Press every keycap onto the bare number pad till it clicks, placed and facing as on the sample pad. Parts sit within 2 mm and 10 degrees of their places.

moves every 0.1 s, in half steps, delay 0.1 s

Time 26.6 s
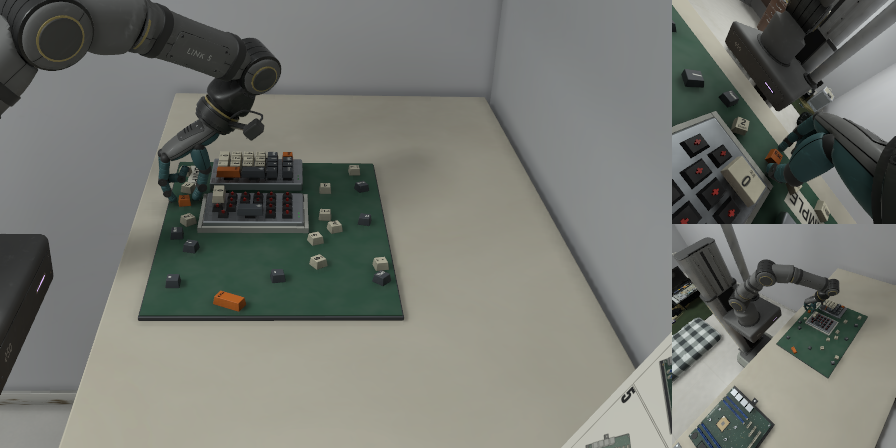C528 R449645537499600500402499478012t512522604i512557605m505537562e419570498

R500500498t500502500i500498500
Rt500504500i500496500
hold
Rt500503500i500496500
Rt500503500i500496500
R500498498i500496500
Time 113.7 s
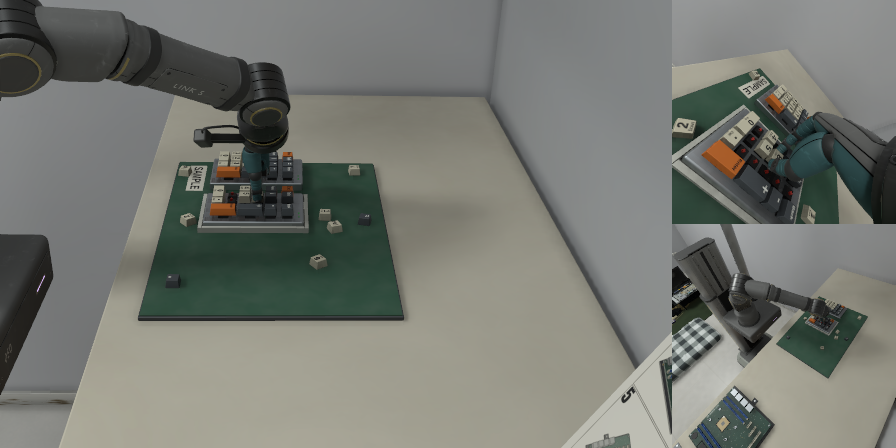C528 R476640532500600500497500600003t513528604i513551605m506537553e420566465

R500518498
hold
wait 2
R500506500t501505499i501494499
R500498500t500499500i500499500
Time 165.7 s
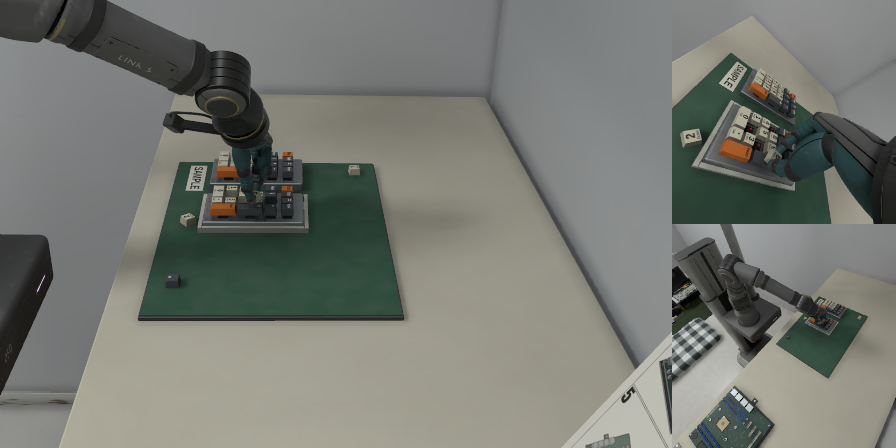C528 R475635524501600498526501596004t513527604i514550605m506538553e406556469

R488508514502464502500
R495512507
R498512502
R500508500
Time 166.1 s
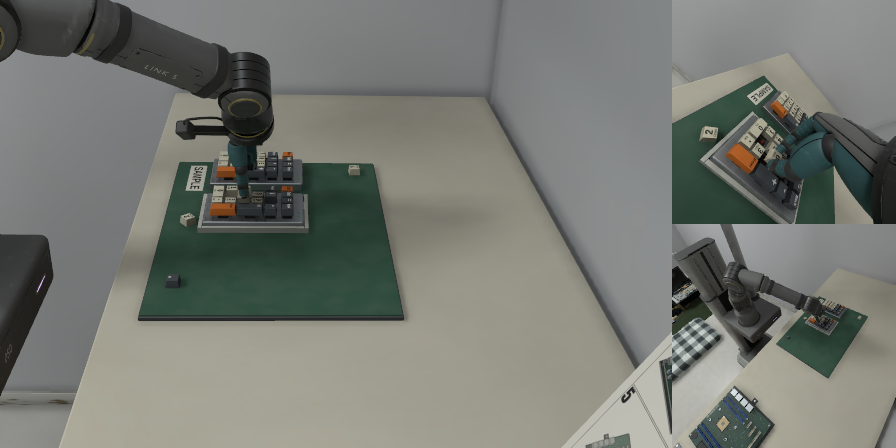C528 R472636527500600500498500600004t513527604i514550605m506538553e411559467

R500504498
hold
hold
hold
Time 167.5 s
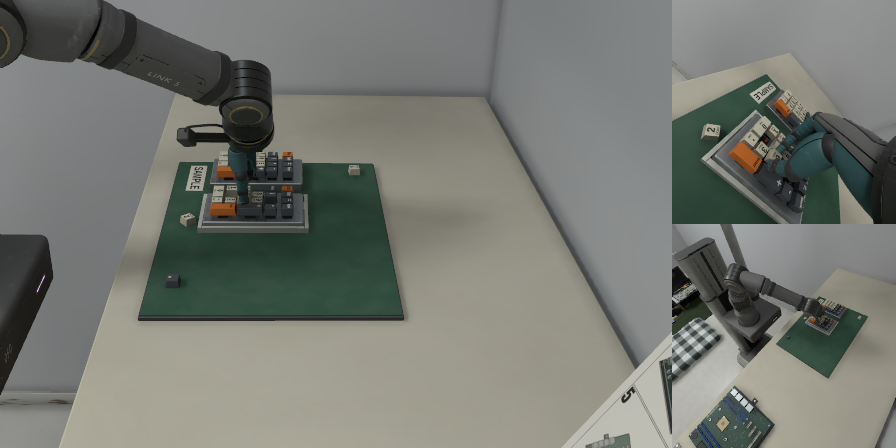C528 R472638527500600500497500600004t513527605i514550605m506538553e413560467

R500494498t500499500i500502500
R500494500t500498499i500503499
R500492500t500498500i500503500
Rt500496500i500505500m500499503
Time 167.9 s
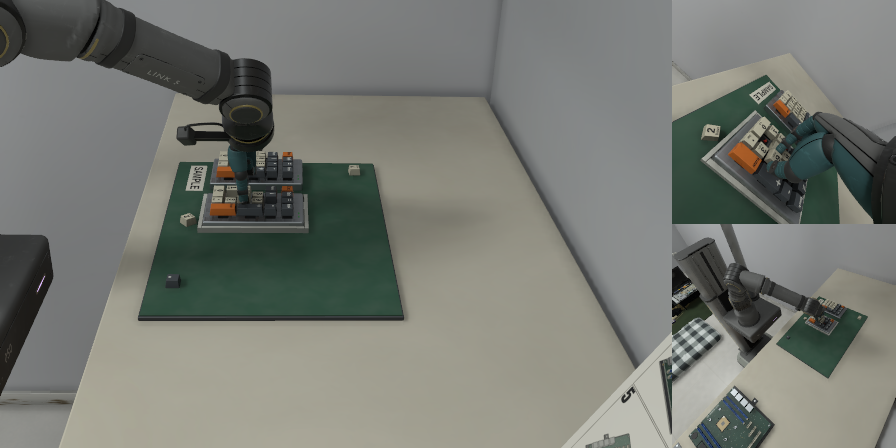C528 R472637527500600500497500600008t513525605i514552605m506538553e412560467

Rt500497500i499504500m500499506
Rm500498506
Rm500500505
Rm500500504
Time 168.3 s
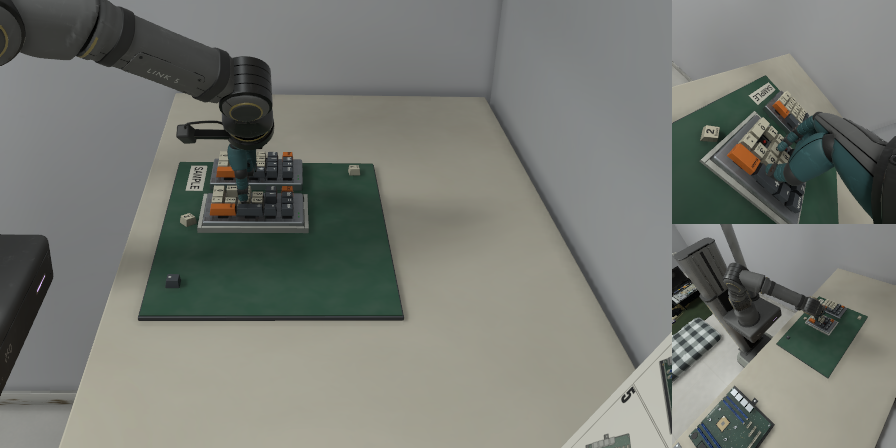C528 R472637527500600500497500600012t513521605i513557605m506536559e412560467

Rm500500502
R501500496498500500500m499500502
R500498484490500499500
R500496472484500500500
R500500474484500500500
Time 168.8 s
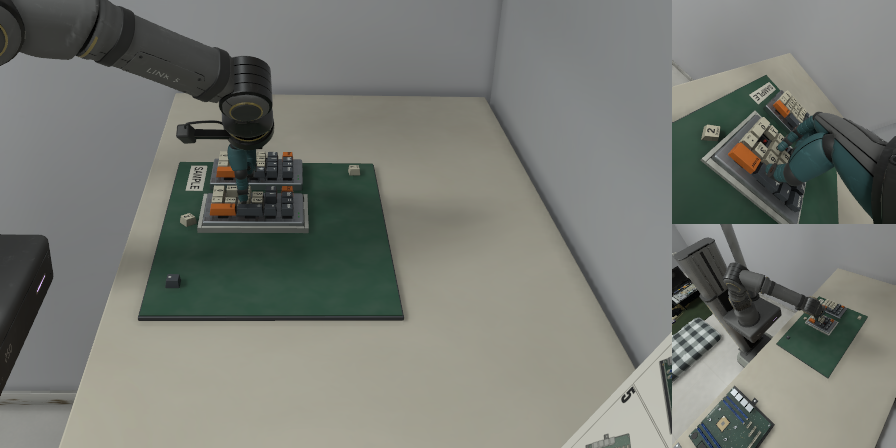C528 R472637527500600498497502600012t513521604i513557605m505536562e412559467

R501506482
R499510492
R501514496
R500516498
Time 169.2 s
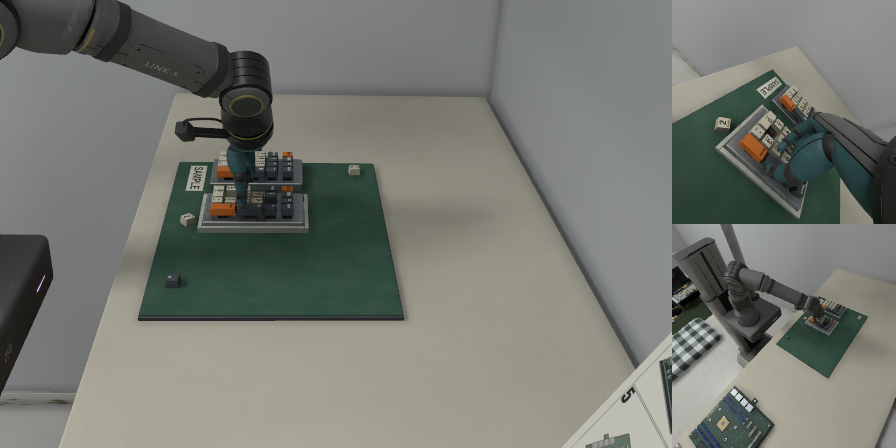C528 R472637523500600492497508600012t513521604i513557605m505536562e411559468

R500520498
hold
R501518496
hold
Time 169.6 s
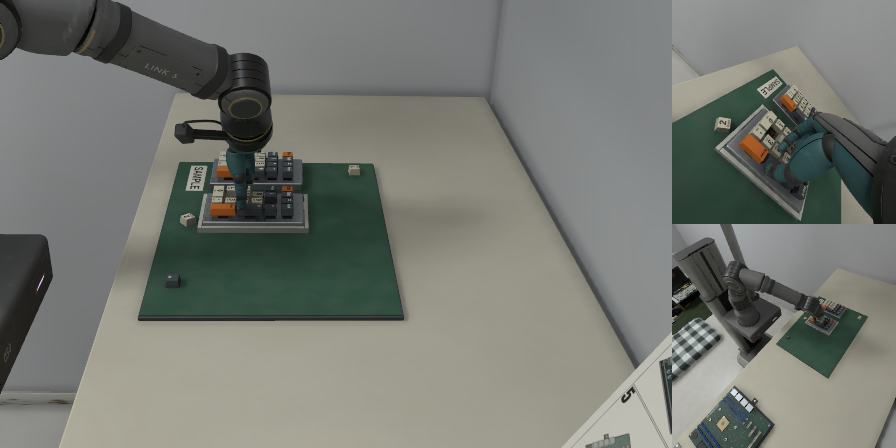C528 R472638524501600492497508600012t513521604i513556605m505536562e411559468

Ri499502501
hold
Ri499503502
R503516494
R503506494
R503498494i500504501
R503488494502500500500i500504501
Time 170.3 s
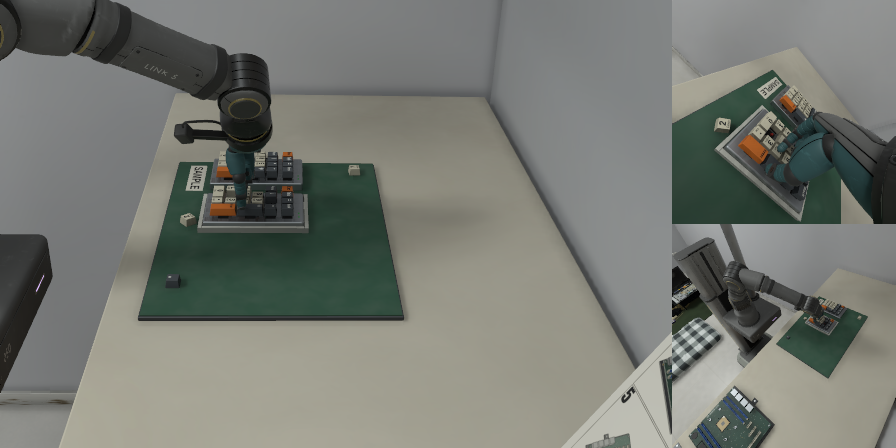C528 R472638524501600493497507600012t513521604i513555605m505536562e411559468

R499482496506496501500i500504501
R478484495512478502500
R457490492514454502500i500499499
R431498488510428501500i500497499
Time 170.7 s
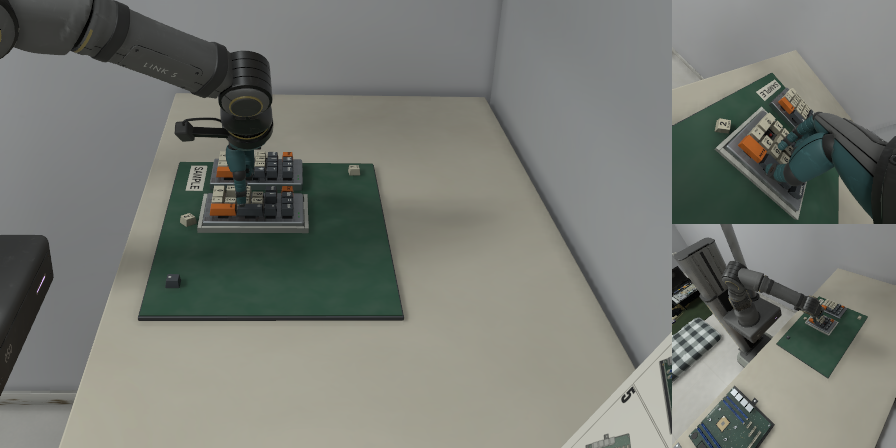C528 R471636523500600495494505600014t513521604i513560607m505536562e410559467

R415500488506410501500
R413502490504408503500
R421506491502418502500
R447520492500442502500
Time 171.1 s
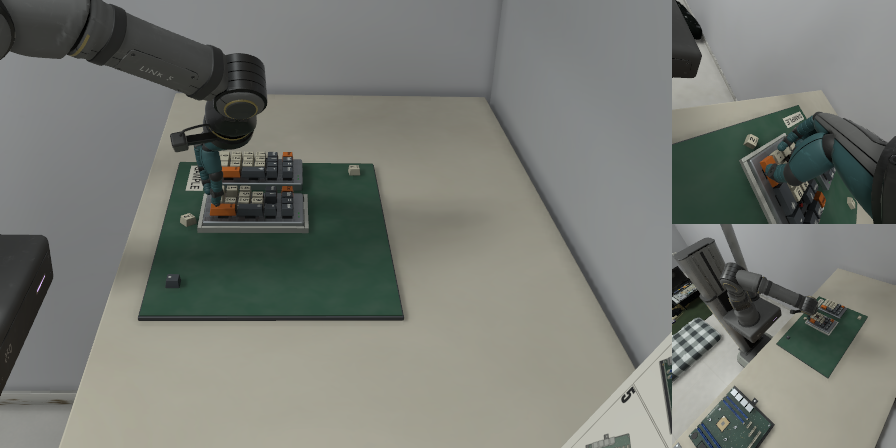C528 R460635522501600500454501589013t513521604i513557606m505536562e410559465

R470530498
R488532502
R495528507
R497520508
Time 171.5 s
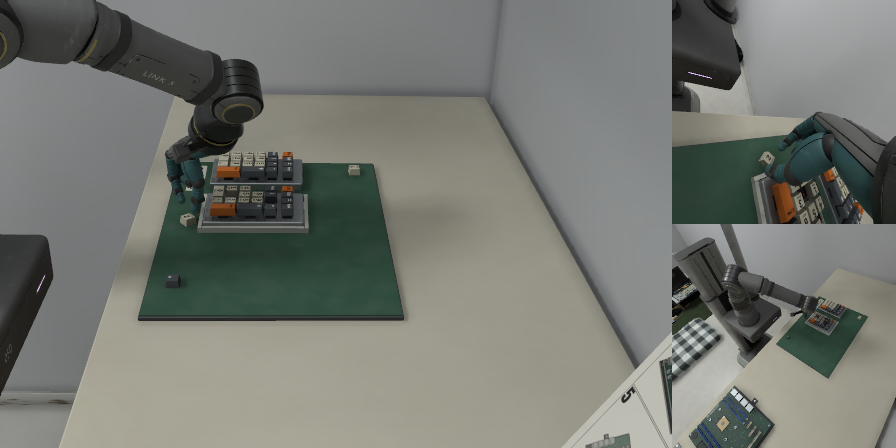C528 R453639521500600500434500575013t513521604i513557606m505536562e412560465

R499512506
R499506504
hold
hold
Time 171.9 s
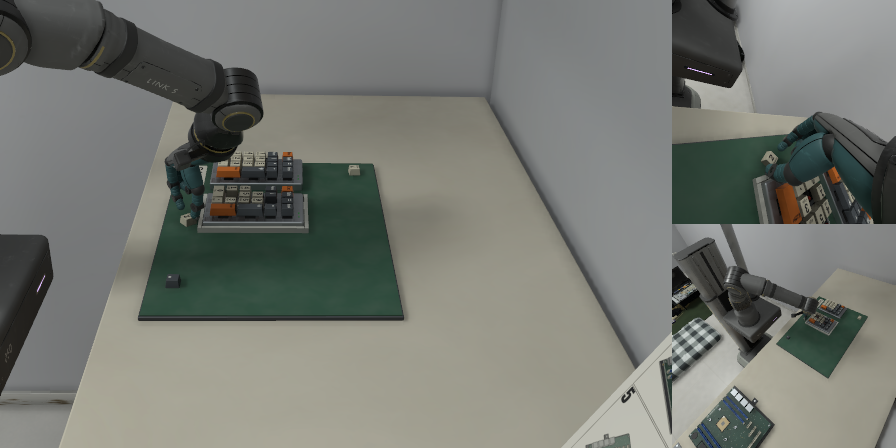C528 R452642522500600500433500575013t513521604i513557606m505536562e414561465

hold
R500506500
R500510500
R500512502
R497510504
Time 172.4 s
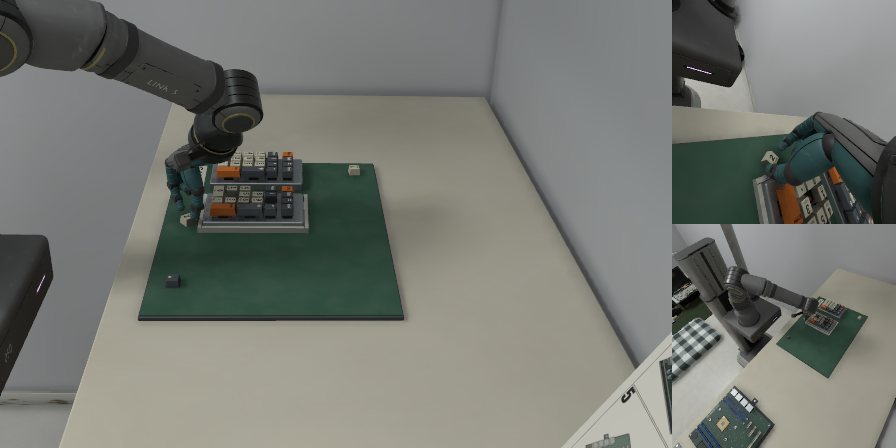C528 R452643523500600500433500575013t513521604i513557606m505536562e414561465

R497508504
R498510502
Rt500501500
Rt500502500
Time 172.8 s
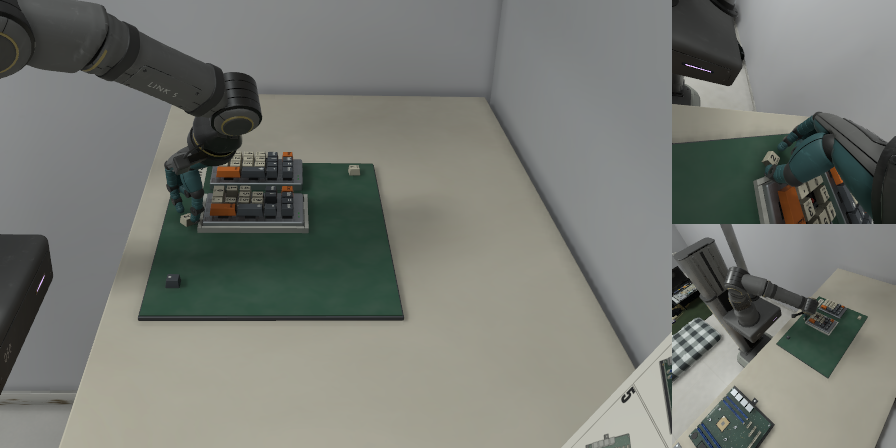C528 R452644523501600500433501575014t513520605i513557606m505536562e415562465

hold
hold
R500510500t501503500e503500508
Re496494526
Re490488543
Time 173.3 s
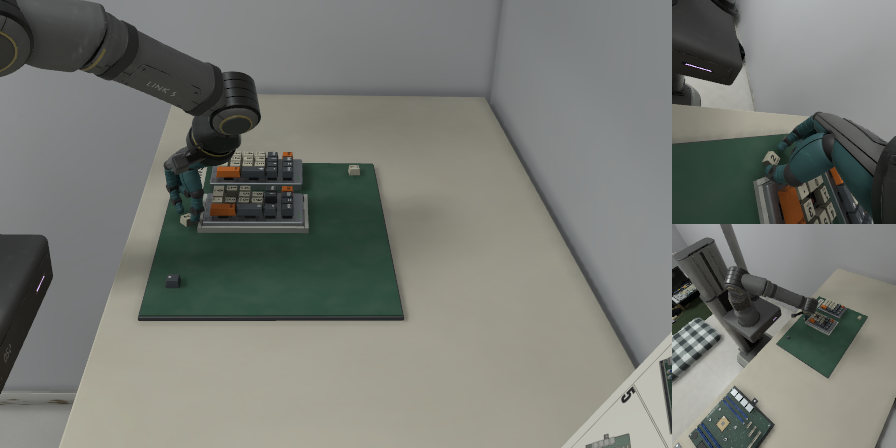C528 R452644523501600499434501575014t512520604i513557606m505536562e414561466

Rt501504500e487486553
Re486488557
Re488492555
Re489494553
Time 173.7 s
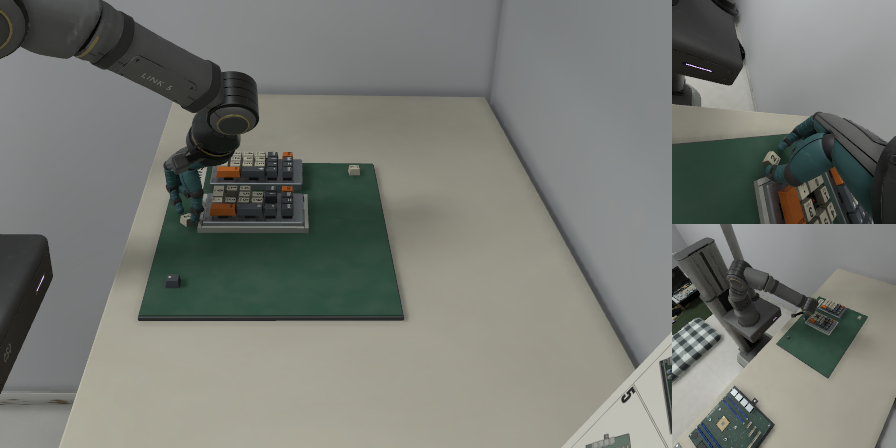C528 R452644523501600499434501575014t512520605i513557606m505536562e411559473

Rt502504500e489498553
Rt502505500e491500551
Re491502551
R500510502e493504551
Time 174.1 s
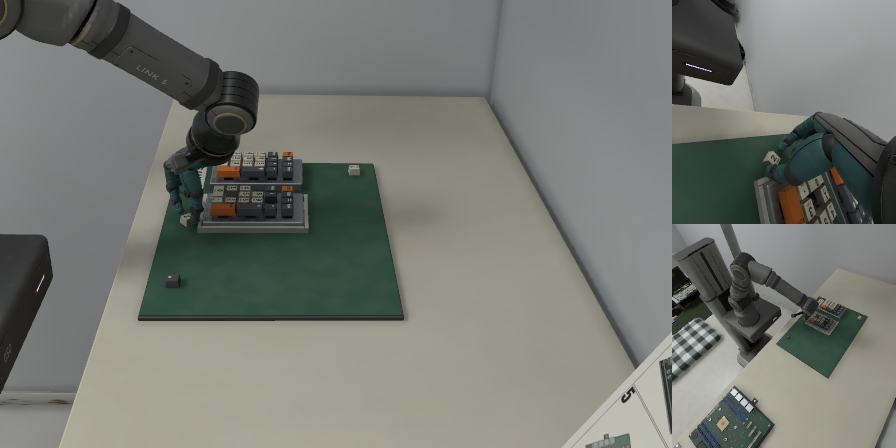C528 R452644523501600499434501575013t512521605i513557606m505536562e408557481

Rt502505499e493506551
Re492508553
Rt501508499i500494500e493510548
R500510502501498504500t501507500
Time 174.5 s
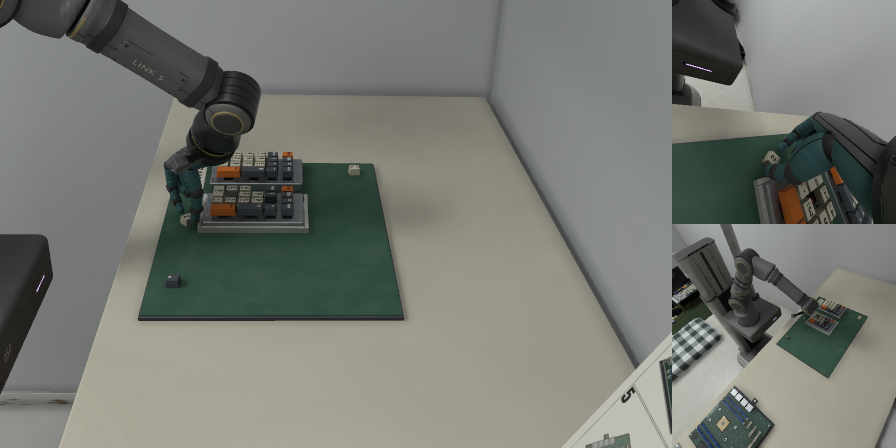C528 R452644523501600499434501575013t512521605i513557606m505536562e406557489

Rt500506500i500494500
Rt501507500i501493500
Rt500509499i500494500
Ri501493500
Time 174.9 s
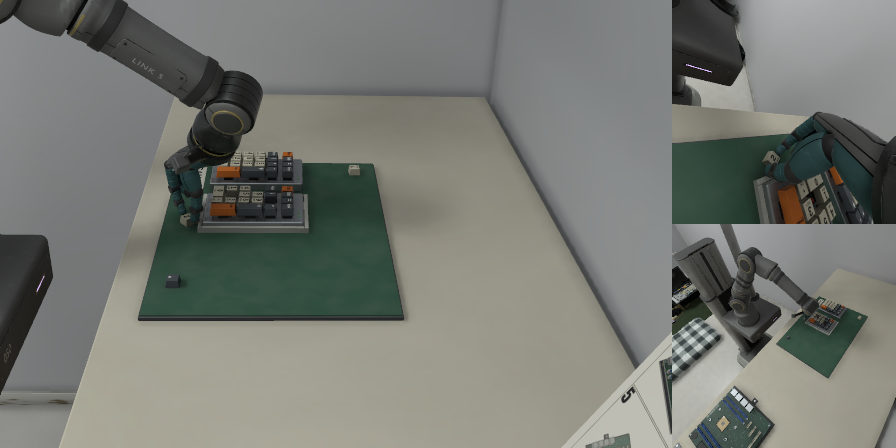C528 R452643523501600499433501574009t512521605i513550606m505536562e405558492

R498508502502500502500t501511499i501494499
R498500502
R498486502t500507498
R498464502t501512497i501494498m500500499
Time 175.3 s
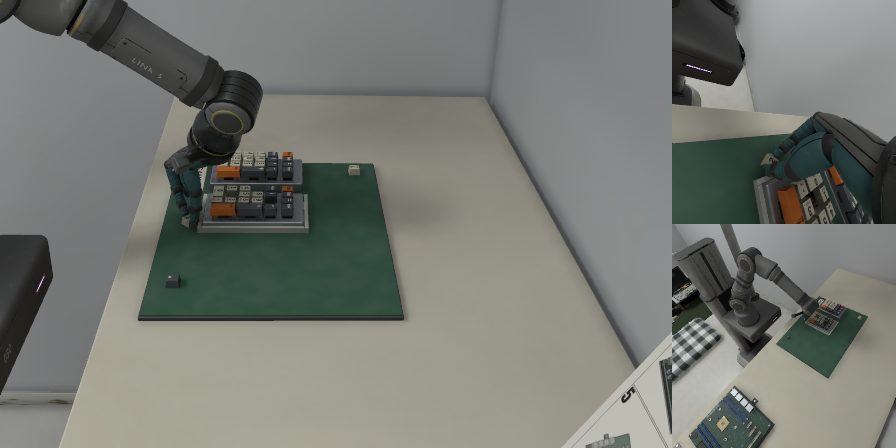C528 R452643523501600500433501575005t512522606i514544606m505536562e405558492

R500448500502504502500t501510496i501492497m501500498
R502450500502512500500t501509497i501492497m501500497
R506464501500528500500t500508498i501493497
R508478503500550500500t500498501i500502501m500500502
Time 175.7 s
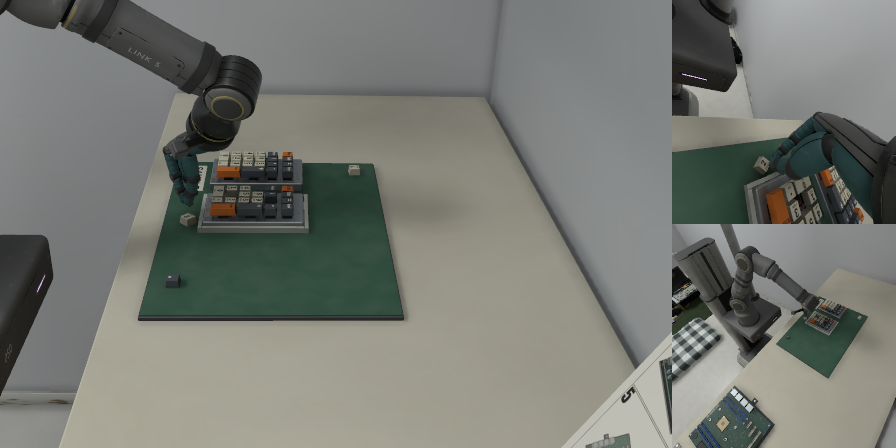C528 R452637523500600500435500576000t513531603i514540604m505536560e403556491

R512488504500574500500t500502501
R513492506500600500500t500504501
R517492506502622500500t500505500
R519494509502638500500t500503499i500498499
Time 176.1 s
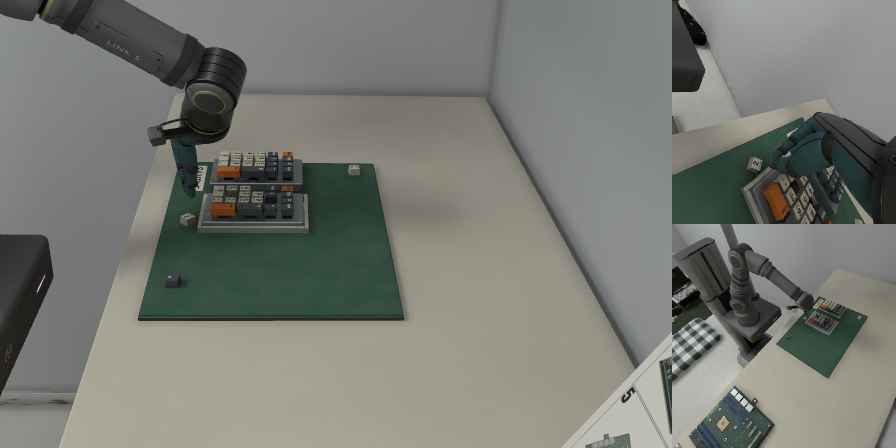C528 R453635524500600500464500593000t512532605i514543605m505536562e397553487

R519494509502640500500t501506498i501494498m500500499
R517496506502630500500t501505498m500500498
R515496506500618498500m500500497
R513496506500602498500m500500497
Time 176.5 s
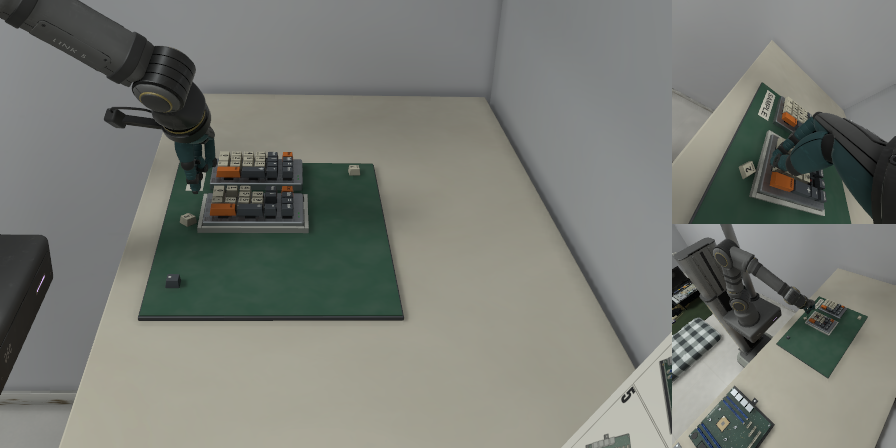C528 R456634526499600499536501593000t512534605i515542605m505536562e385549478

R513494508501588496500
R513494508503578496500m500500498
R513496508503572496500
R511496508502574498500t500504499i500496499
